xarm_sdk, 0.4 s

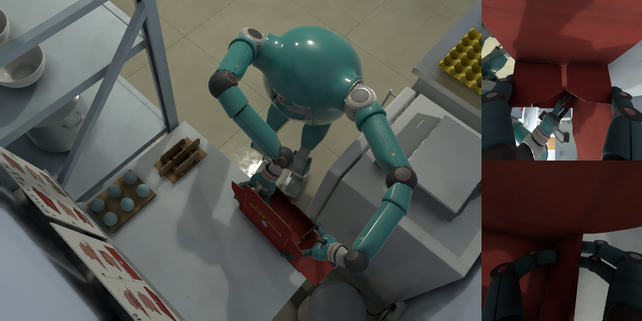R 592 74 26, 61 -17 -78, -6 -98 17, 22, tips 0 -15 127, 12 26 129, -12 22 129. L 594 284 42, -11 -74 -67, 98 -20 5, 126, tips 0 81 142, 12 -73 146, -12 -77 144. Base. Camera 1053 287 1376, -40 -21 -89, -53 84 4
right.set_servo_cartesian([591.7, 74.0, 25.8, 167.6, -37.5, 4.4])
right.set_gripper_position(149)
right.move_thumb(0.0, -15.5, 127.0)
right.move_index(11.5, 26.0, 129.2)
right.move_middle(-11.5, 21.5, 128.7)
left.set_servo_cartesian([593.5, 283.6, 42.0, 175.4, 47.9, 75.3])
left.set_gripper_position(850)
left.move_thumb(0.0, 81.4, 141.8)
left.move_index(11.5, -73.5, 146.3)
left.move_middle(-11.5, -77.2, 144.2)
base.move(0.0, 0.0, 0.0)

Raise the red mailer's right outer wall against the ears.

right.set_servo_cartesian([591.3, 75.3, 22.4, 167.5, -37.1, 4.8])
right.set_gripper_position(189)
right.move_thumb(0.0, -18.4, 129.6)
right.move_index(11.5, 27.9, 130.3)
right.move_middle(-11.5, 22.5, 130.7)
left.set_servo_cartesian([593.5, 282.1, 38.8, 174.8, 47.8, 73.9])
left.set_gripper_position(844)
left.move_thumb(0.0, 61.8, 148.8)
left.move_index(11.5, -60.1, 150.8)
left.move_middle(-11.5, -66.4, 148.7)
base.move(0.1, -0.1, 0.0)
